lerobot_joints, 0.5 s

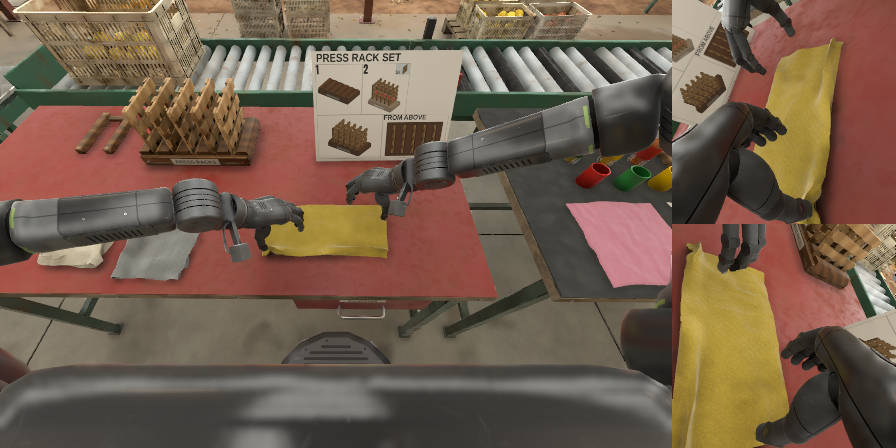R joints 104 32 -136 105 61 -14 38, 449 -78 881, 2 1 -100, 54 84 2, 80, tips 15 -1 124, 21 94 126, 4 94 125, -13 94 122, -28 96 107. L joints 71 58 -97 124 53 -40 23, 365 128 881, 2 -1 -100, -58 82 -2, 80, tips 15 1 124, 21 -94 126, 4 -94 125, -13 -94 122, -28 -96 107. Torso joints 338. Base. Head 0 57. Camera 68 1 1415, 53 0 -85, 0 -100 0
{"right_j1.pos": 104.1, "right_j2.pos": 31.6, "right_j3.pos": -136.3, "right_j4.pos": 105.3, "right_j5.pos": 61.0, "right_j6.pos": -13.8, "right_j7.pos": 38.4, "right_grip.pos": 83, "right_thumb_x.pos": 15.0, "right_thumb_y.pos": -0.5, "right_thumb_z.pos": 124.3, "right_index_x.pos": 21.1, "right_index_y.pos": 93.9, "right_index_z.pos": 125.5, "right_middle_x.pos": 4.2, "right_middle_y.pos": 94.2, "right_middle_z.pos": 125.1, "right_ring_x.pos": -12.6, "right_ring_y.pos": 94.4, "right_ring_z.pos": 121.6, "right_little_x.pos": -27.6, "right_little_y.pos": 95.6, "right_little_z.pos": 106.7, "left_j1.pos": 70.9, "left_j2.pos": 58.3, "left_j3.pos": -97.1, "left_j4.pos": 124.2, "left_j5.pos": 52.6, "left_j6.pos": -40.1, "left_j7.pos": 22.7, "left_grip.pos": 83, "left_thumb_x.pos": 15.0, "left_thumb_y.pos": 0.9, "left_thumb_z.pos": 124.1, "left_index_x.pos": 20.7, "left_index_y.pos": -93.7, "left_index_z.pos": 125.6, "left_middle_x.pos": 4.1, "left_middle_y.pos": -94.0, "left_middle_z.pos": 125.2, "left_ring_x.pos": -12.6, "left_ring_y.pos": -94.3, "left_ring_z.pos": 121.8, "left_little_x.pos": -27.5, "left_little_y.pos": -95.9, "left_little_z.pos": 106.6, "t1.pos": 338.2, "forward.pos": 0.0, "left.pos": 0.0, "turn_left.pos": 0.0, "pan.pos": 0.1, "tilt.pos": 57.4}

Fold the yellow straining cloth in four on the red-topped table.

{"right_j1.pos": 98.4, "right_j2.pos": 29.0, "right_j3.pos": -128.3, "right_j4.pos": 96.0, "right_j5.pos": 104.1, "right_j6.pos": -18.7, "right_j7.pos": -14.7, "right_grip.pos": 83, "right_thumb_x.pos": 15.1, "right_thumb_y.pos": -0.4, "right_thumb_z.pos": 124.3, "right_index_x.pos": 21.0, "right_index_y.pos": 94.1, "right_index_z.pos": 125.5, "right_middle_x.pos": 4.3, "right_middle_y.pos": 94.4, "right_middle_z.pos": 125.1, "right_ring_x.pos": -12.6, "right_ring_y.pos": 94.6, "right_ring_z.pos": 121.6, "right_little_x.pos": -27.6, "right_little_y.pos": 95.7, "right_little_z.pos": 106.7, "left_j1.pos": 75.3, "left_j2.pos": 52.4, "left_j3.pos": -100.6, "left_j4.pos": 118.9, "left_j5.pos": 66.8, "left_j6.pos": -37.9, "left_j7.pos": 5.4, "left_grip.pos": 83, "left_thumb_x.pos": 15.0, "left_thumb_y.pos": 0.8, "left_thumb_z.pos": 124.2, "left_index_x.pos": 20.6, "left_index_y.pos": -93.9, "left_index_z.pos": 125.6, "left_middle_x.pos": 4.2, "left_middle_y.pos": -94.2, "left_middle_z.pos": 125.2, "left_ring_x.pos": -12.5, "left_ring_y.pos": -94.5, "left_ring_z.pos": 121.7, "left_little_x.pos": -27.5, "left_little_y.pos": -96.1, "left_little_z.pos": 106.6, "t1.pos": 337.1, "forward.pos": 0.0, "left.pos": 0.2, "turn_left.pos": 0.0, "pan.pos": 0.2, "tilt.pos": 57.3}
